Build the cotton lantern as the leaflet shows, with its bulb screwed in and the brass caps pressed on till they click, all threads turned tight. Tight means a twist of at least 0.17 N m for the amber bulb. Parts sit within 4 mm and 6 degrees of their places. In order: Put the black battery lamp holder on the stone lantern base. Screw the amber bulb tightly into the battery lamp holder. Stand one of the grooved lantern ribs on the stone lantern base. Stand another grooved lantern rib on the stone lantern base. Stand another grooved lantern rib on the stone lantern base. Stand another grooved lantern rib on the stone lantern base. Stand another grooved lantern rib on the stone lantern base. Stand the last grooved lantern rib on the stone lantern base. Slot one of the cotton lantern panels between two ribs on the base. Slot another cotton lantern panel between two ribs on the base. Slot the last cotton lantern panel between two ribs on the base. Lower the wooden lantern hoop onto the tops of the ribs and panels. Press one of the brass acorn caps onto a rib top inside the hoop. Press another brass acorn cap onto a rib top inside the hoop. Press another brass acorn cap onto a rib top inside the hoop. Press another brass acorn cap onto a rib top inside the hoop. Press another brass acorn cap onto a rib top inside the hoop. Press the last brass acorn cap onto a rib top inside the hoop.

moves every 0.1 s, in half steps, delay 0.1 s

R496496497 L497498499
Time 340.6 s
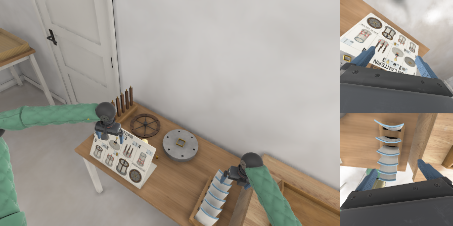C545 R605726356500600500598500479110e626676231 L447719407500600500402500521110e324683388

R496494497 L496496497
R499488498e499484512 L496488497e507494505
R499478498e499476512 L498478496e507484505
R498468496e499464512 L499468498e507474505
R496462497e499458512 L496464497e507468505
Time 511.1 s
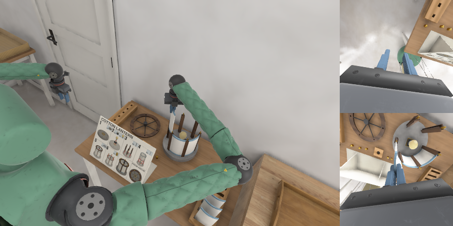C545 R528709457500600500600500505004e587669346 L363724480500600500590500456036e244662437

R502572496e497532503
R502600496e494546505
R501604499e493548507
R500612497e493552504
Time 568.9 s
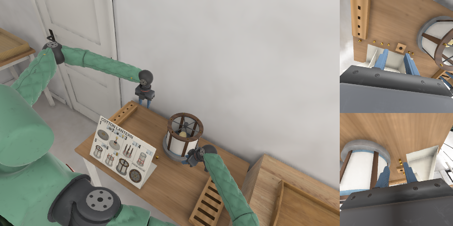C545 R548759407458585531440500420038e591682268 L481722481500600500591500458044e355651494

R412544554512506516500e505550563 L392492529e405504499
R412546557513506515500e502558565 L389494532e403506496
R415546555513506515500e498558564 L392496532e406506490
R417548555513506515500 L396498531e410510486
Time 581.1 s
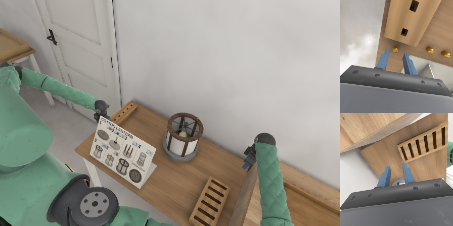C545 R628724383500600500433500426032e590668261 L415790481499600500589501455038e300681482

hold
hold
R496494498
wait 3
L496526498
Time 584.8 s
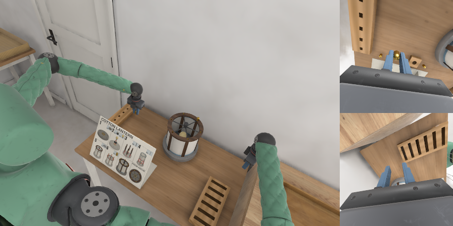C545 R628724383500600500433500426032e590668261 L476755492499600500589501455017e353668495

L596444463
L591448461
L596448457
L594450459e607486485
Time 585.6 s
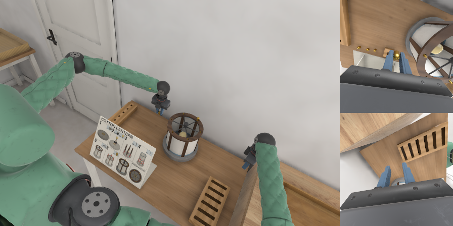C545 R628724383500600500433500426032e590667261 L514737477499600500589501455017e386661491

L582472462
L564486470
L538508482
L513524494
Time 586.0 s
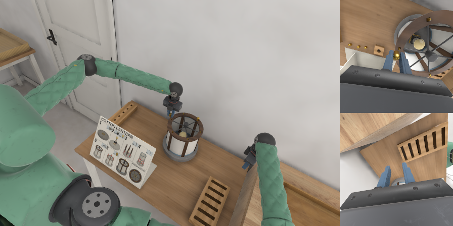C545 R628724383500600500433500426032e590667261 L530732470499600500589501455017e403660486

L499520499
hold
hold
hold
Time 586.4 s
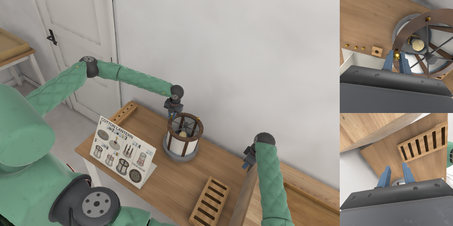C545 R628724383500600500433500426032e590667261 L531736470499600500589501455017e406662485

L497498500
L497502503
L497506503
L496508501
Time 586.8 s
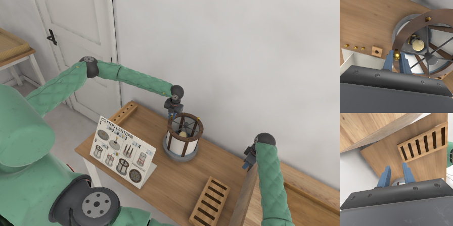C545 R628724383500600500433500426032e590667261 L531737470499600500589501455017e406663485

L496508498
L496506498
L499506499
L497506500
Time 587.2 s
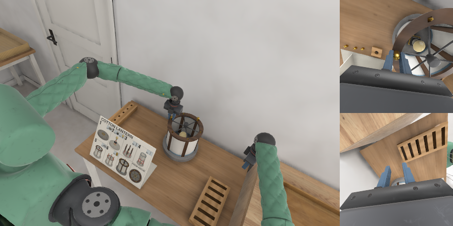C545 R628724383500600500433500426032e590667261 L531739470499600500589501455017e406663485

L496508498
L496508498
L497508500
L497512500
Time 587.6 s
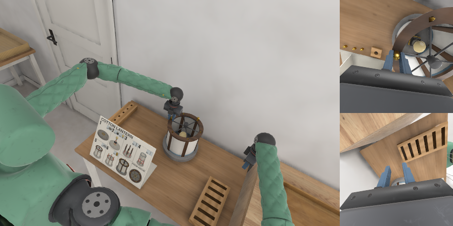C545 R628724383500600500433500426032e590667261 L531740470500600500589501455017e406664485

L497516500
L497520500
L494524500
L497498500500500500500
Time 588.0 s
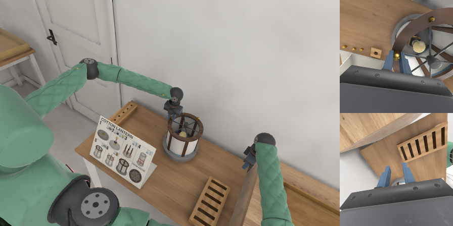C545 R628724383500600500433500426032e590667261 L531740470500600500589500455017e406665485

hold
hold
hold
hold
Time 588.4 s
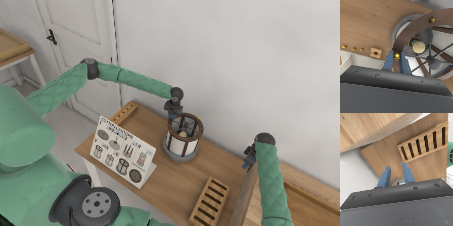C545 R628724383500600500433500426032e590668261 L531741470500600500589500455017e406665485

hold
hold
L496496498500500500515
hold
hold
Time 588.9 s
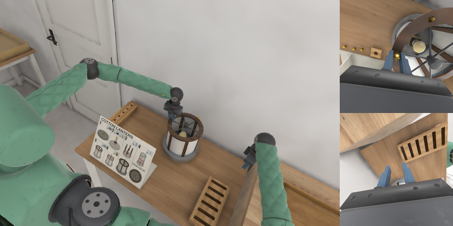C545 R628724383500600500433500426032e590667261 L531741470500600500589500455017e406665485

hold
hold
L497480500
L497462500
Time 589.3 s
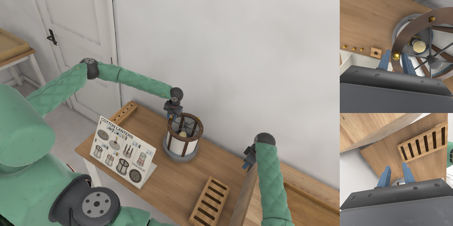C545 R628724383500600500433500426032e590667261 L531740470500600500589501455032e406664485

L497454500
L497462500
L497476500
hold
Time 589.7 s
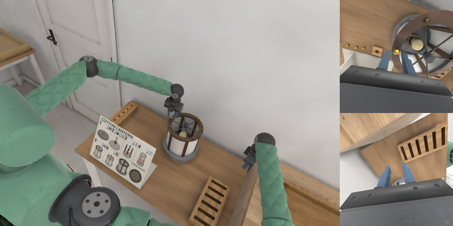C545 R628724383500600500433500426032e590667261 L531733470500600500589500455032e405661485

L497496500
L497496500500500500468
hold
hold
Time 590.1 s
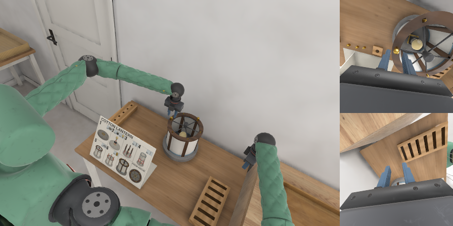C545 R628724383500600500433500426032e590667261 L531732470499600500589501455031e405660485

hold
hold
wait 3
L494498500
hold
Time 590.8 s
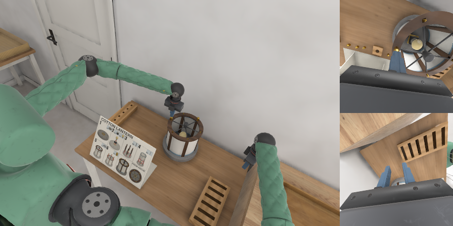C545 R628724383500600500433500426032e590667261 L531732470499600500589501455000e405660485

hold
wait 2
L497502500
L497506500
L496510498
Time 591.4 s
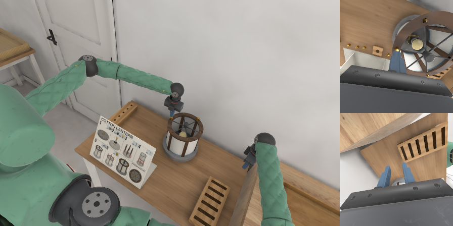C545 R628724383500600500433500426032e590667261 L531733470499600500589501455000e405661485

L496508498
L496510498
L497508500
L497512500
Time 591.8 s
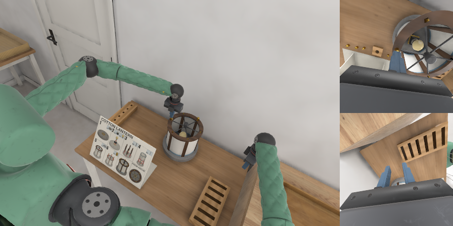C545 R628724383500600500433500426032e590667261 L531735470500600500589500455000e405662485

L497518500
L497522500
L496526498
L496530498
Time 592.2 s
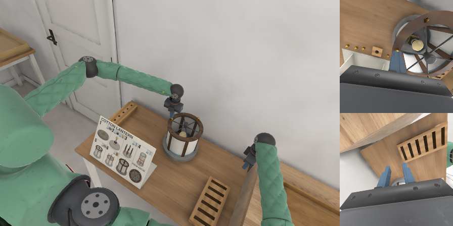C545 R628724383500600500433500426032e590667261 L531735470500600501589500455000e406662485

L494532500
hold
L497498500500500500500
R499498501
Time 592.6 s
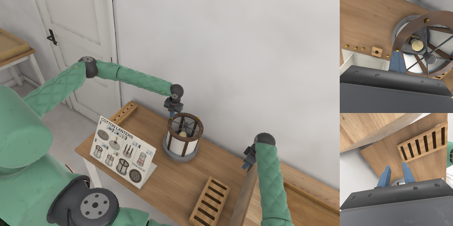C545 R628724383500600500433500426032e590668262 L531735470500600501589500455000e406663485

hold
hold
hold
hold
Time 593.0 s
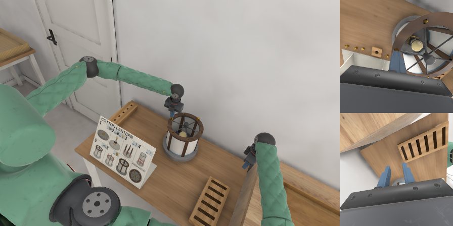C545 R628725383500600500433500426032e590668261 L531735471500600501589500455000e405662485

hold
hold
R472490511500494500506 L487478501499500501500
R442486522500488500500 L476458503499500501530
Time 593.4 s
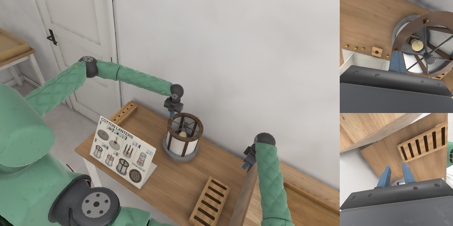C545 R628724383500600500433500426032e590667261 L531735470500600501589500455000e405662485

R413490535500482500500 L444450512
R398502542500480500500 L415458519
R391514546500478500500 L395466526
R391520546500478500500e511512549 L389474526
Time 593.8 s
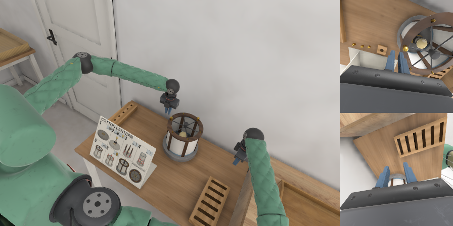C545 R610724391500600500443500418038e591669266 L518726473500600500589500455030e389657490

R394522543500478500500 L392482526
R394522546500478500500 L392484526
R397524544500478500500 L391486525
R393526545501478501500 L387486526e406496509
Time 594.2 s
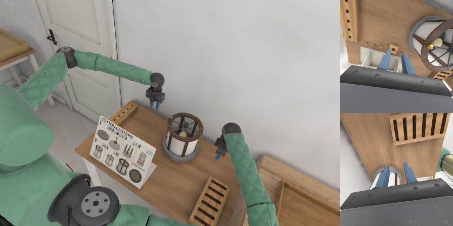C545 R589729400500600500457500410038e593672274 L497723479500600500589500454030e368655494

R394526543501478501500 L388488527e408496505
R394524543500478500500 L389488526e409498500
R391526543500478500500e505522584 L387490526e401502497
R390526542499478501500 L387492526e405504493
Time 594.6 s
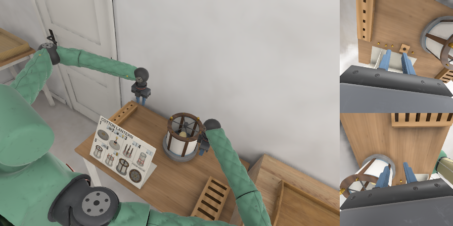C545 R570734408500600500470500405038e594675283 L477721484500600500589500455030e351654494

R393526536500478500500 L389496526e407504489
R392534535500478500500 L389500526
R393534533500478500500 L401502524
R399538537501480501500e489532593 L415506519
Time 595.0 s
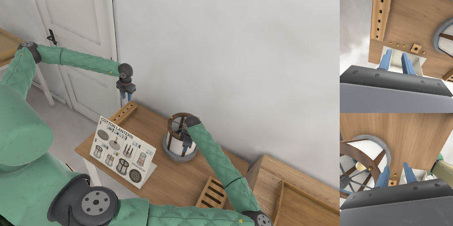C545 R548741416500600500485500401038e594681298 L454721489500600500589500455030e328654492

R401544542501478501500 L437516513
R407550548500478500500 L460518509
R412558549500478500500 L481512503
R417566548500478500500e473546596
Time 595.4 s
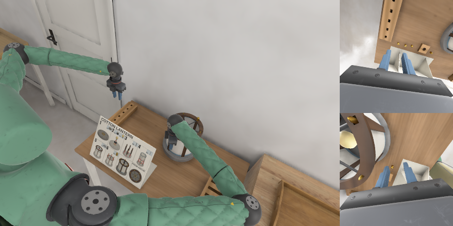C545 R528750425500600500500500400038e592688316 L441724492500600500589500454030e315656489

R428574543501478501500e471544585 L500498497
R438582539501480501500
R450590531500480500500
R462590520501480499500
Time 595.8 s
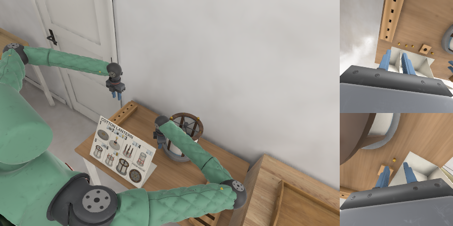C545 R512766435500600500516500401038e586697333 L440725493500600500589500455030e314656488

R470586505503482500500e477544528
R478578493501484501500e482536516
R489560491500490500500 L500496497
R495544494
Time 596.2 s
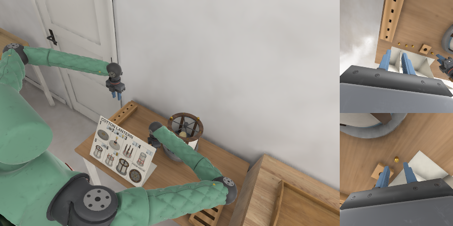C545 R506785437500600500529500404038e581707338 L440724493500600500589500455030e314656488

R497524497
hold
hold
hold
